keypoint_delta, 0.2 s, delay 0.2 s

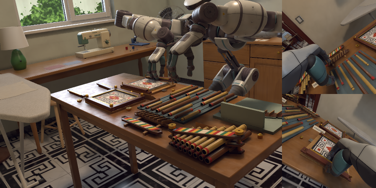R 61 418 1598, 3 100 -4, -76 0 -65, 20, tips 21 38 153, 29 78 154, 5 78 154. L 139 288 1094, 0 100 0, 83 0 56, 58, tips 22 -19 153, 30 -97 155, 6 -97 155. Base. Camera 1265, -3 31 95, 99 10 0

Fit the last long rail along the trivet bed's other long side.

R500502500489500490512500510t500512497i500493498m500495498 L500500500497500497504500502t500500500i500500500m500500500 B500500500
